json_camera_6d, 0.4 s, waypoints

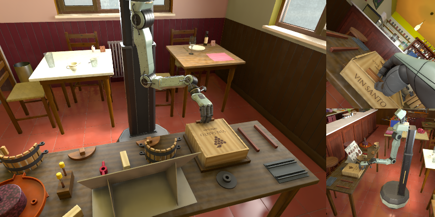R 255 68 1170, 5 98 20, 42 16 -89, 10, tips 20 39 149, 27 70 149, 5 66 151, -16 65 145. Base. Camera 810, 2 -82 -57
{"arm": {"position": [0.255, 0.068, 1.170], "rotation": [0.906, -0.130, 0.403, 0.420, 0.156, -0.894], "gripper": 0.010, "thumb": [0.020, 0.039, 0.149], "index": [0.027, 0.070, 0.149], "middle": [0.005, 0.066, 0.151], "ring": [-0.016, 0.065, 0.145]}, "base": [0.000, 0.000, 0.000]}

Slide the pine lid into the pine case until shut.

{"arm": {"position": [0.255, 0.068, 1.170], "rotation": [0.906, -0.129, 0.403, 0.420, 0.154, -0.894], "gripper": 0.023, "thumb": [0.020, 0.032, 0.148], "index": [0.027, 0.079, 0.149], "middle": [0.005, 0.076, 0.150], "ring": [-0.016, 0.075, 0.145]}, "base": [0.000, 0.000, 0.000]}
